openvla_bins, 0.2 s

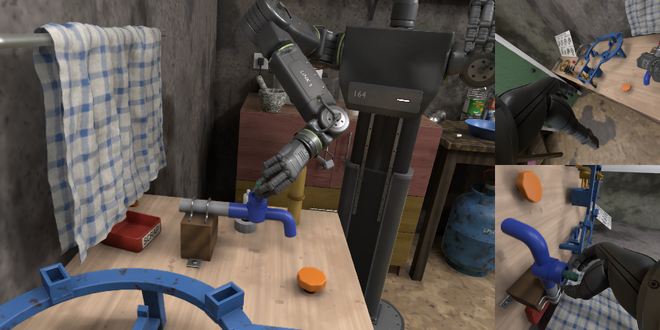R 27 44 731, -83 49 26, -8 36 -93, 34, tips 12 15 104, 20 62 105, 6 63 105, -9 34 55, -18 33 50. L 392 -208 626, -6 93 36, 49 -29 82, 81, tips 13 10 103, 18 -89 104, 3 -89 105, -11 -90 102, -24 -88 86. Base. Camera 1315, 6 -93 -36

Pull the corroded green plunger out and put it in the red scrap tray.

129 128 128 128 128 128 79 128 132 128 128 124 128 128 125 128 128 128 128 128 128 128 128 128 128 128 128 128 255 128 128 128 128 128 128 128 128 128 128 128 128 128 128 128 128 128 128
